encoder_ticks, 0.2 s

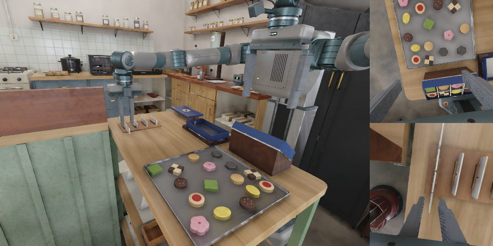R joints 82 15 -80 46 79 -90 117, 801 -176 57, 0 0 -100, -100 -5 0, 30. L joints 100 54 -80 115 102 -103 65, 525 295 250, 0 0 -100, 4 -100 0, 128. Torso joints 680. Base. Camera 950 603 345, -47 -81 -35, -87 48 5
2983,2216,1140,2567,2944,1019,3384,30,3180,2665,1137,3360,3212,871,2789,128,680,0,0,2048

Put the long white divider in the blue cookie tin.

2964,2212,1139,2556,2934,1039,3378,30,3180,2665,1137,3360,3213,871,2789,128,680,0,0,2048
